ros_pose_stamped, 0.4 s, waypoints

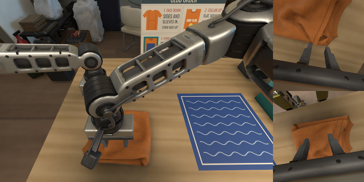R 232 64 912, -9 1 -100, 0 100 1, 50. L 389 132 889, -10 0 -100, 0 100 0, 34. Base. Head 0 50. Camera 117 0 1295, 64 0 -77, 0 -100 0
right_pose: {position: {x: 0.2323, y: 0.0638, z: 0.9119}, orientation: {x: 0.003, y: -0.999, z: -0.003, w: 0.044}}
right_gripper: {position: 0.0499}
left_pose: {position: {x: 0.3886, y: 0.1323, z: 0.8886}, orientation: {x: 0.002, y: -0.999, z: -0.002, w: 0.049}}
left_gripper: {position: 0.0338}
base: {forward: 0.0000, left: 0.0000, turn_left: 0.000}
head: {pan: 0.001, tilt: 0.873}

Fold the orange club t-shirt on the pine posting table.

right_pose: {position: {x: 0.2291, y: 0.0187, z: 0.9068}, orientation: {x: 0.003, y: -1.000, z: 0.002, w: 0.022}}
right_gripper: {position: 0.0549}
left_pose: {position: {x: 0.3888, y: 0.1236, z: 0.8688}, orientation: {x: 0.003, y: -0.999, z: -0.001, w: 0.044}}
left_gripper: {position: 0.0368}
base: {forward: -0.0002, left: 0.0000, turn_left: 0.000}
head: {pan: 0.001, tilt: 0.876}
